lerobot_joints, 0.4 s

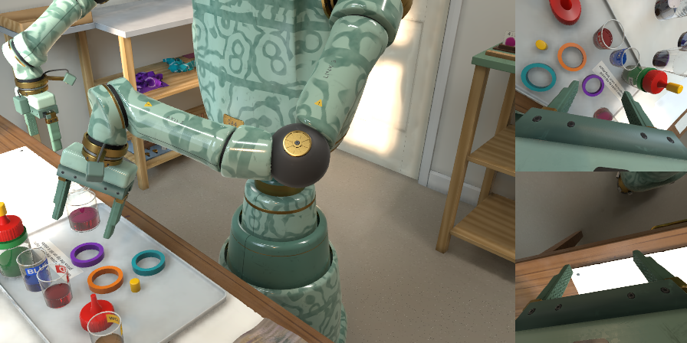R joints 27 77 -46 107 95 -85 52, 362 -441 45, 0 0 -100, 0 100 0, 110. L joints 56 15 -67 95 69 -103 -44, 503 6 92, 34 -16 -93, 54 -77 33, 79. Torso joints 357. Base. Camera 807 701 588, -62 -60 -50, -69 72 0
{"right_j1.pos": 27.3, "right_j2.pos": 76.8, "right_j3.pos": -45.8, "right_j4.pos": 106.8, "right_j5.pos": 94.9, "right_j6.pos": -84.8, "right_j7.pos": 52.0, "right_grip.pos": 100, "left_j1.pos": 56.3, "left_j2.pos": 14.6, "left_j3.pos": -66.9, "left_j4.pos": 94.5, "left_j5.pos": 69.0, "left_j6.pos": -102.9, "left_j7.pos": -44.1, "left_grip.pos": 72, "t1.pos": 357.1, "forward.pos": 0.0, "left.pos": 0.0, "turn_left.pos": 0.0}

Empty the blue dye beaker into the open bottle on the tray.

{"right_j1.pos": 27.3, "right_j2.pos": 76.8, "right_j3.pos": -45.8, "right_j4.pos": 106.8, "right_j5.pos": 94.9, "right_j6.pos": -84.8, "right_j7.pos": 52.0, "right_grip.pos": 100, "left_j1.pos": 62.1, "left_j2.pos": 14.7, "left_j3.pos": -68.7, "left_j4.pos": 87.0, "left_j5.pos": 74.7, "left_j6.pos": -96.1, "left_j7.pos": -82.5, "left_grip.pos": 63, "t1.pos": 357.1, "forward.pos": 0.0, "left.pos": 0.1, "turn_left.pos": 0.0}
